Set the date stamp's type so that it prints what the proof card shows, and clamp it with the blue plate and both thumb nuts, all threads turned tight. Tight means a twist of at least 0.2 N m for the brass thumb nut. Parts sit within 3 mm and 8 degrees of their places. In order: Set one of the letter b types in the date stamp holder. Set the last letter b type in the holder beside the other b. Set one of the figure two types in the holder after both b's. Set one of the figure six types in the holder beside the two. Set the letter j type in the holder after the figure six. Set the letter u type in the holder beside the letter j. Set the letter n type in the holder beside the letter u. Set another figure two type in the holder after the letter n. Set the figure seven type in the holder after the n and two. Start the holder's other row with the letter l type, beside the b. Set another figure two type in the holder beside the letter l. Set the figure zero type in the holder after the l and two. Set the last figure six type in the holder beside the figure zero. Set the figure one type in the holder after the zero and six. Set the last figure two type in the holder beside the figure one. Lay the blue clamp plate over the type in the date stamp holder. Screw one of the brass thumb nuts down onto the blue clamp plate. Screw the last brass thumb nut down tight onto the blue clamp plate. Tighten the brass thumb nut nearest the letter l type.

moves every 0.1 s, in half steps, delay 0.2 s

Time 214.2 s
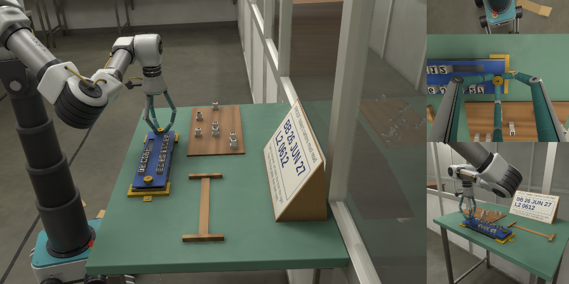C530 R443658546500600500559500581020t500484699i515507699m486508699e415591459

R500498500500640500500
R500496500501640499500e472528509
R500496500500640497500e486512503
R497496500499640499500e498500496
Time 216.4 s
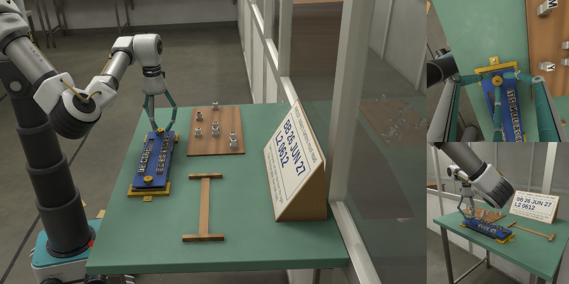C530 R443658546501600499582499443031t500479699i519511699m481511699e409599463

R499498501501366501500
R497498500500364500500
R496498502500364500500
R497498500499364501500e531452488
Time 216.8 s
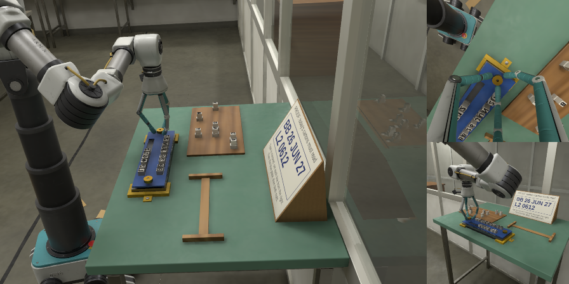C530 R443658546500600499599500512031t500479699i519511699m481511699e416590459

R499498501499364501500
R499498501499364501500
R499498501500366500500
R497498500500366500500
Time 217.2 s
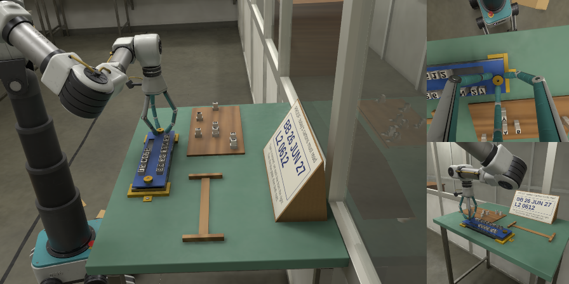C530 R443658546500600500549500587031t500479699i519511699m481511699e421582458

R496496502500364500500
R497496503499364501500
R497496503499364501500e524456498
R499498501500366500500
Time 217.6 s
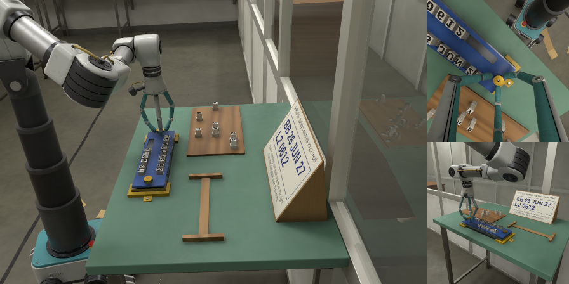C530 R443658546501600500469500595031t500479699i519511699m481511699e425576457

R499498501500364500500
R497498500500364500500
R497498500499364501500
R497498500499366501500
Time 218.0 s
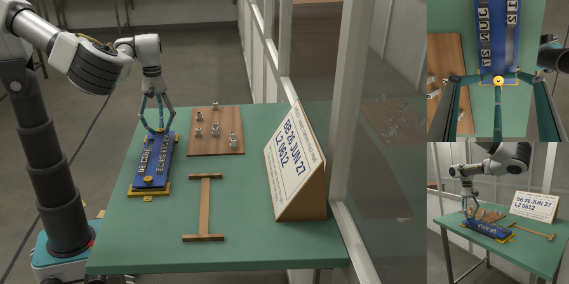C530 R443658546500600500409500541031t500479699i519511699m481511699e429569457

R497498503500366500500
R497498503500364500500t500504500i497498500m504498500
R497496503500364500500e516462504
R499498501500390500500t500504500i497498500m504498500
